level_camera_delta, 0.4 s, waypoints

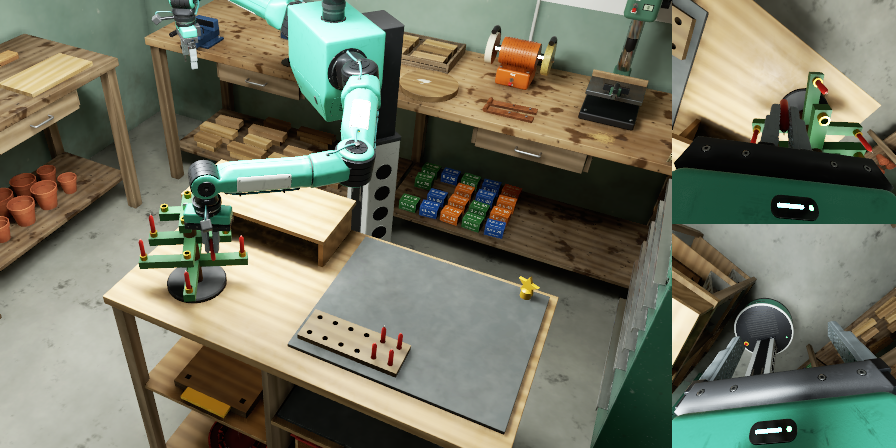R -476 951 2087, 0 100 0, -41 0 91, 110. L -286 1073 1244, -1 100 1, -100 -1 4, 11. Base. Camera 1319, 1 62 78, 100 -2 0

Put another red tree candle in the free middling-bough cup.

R500500501500500500500 L432489527500500500489 B500500500
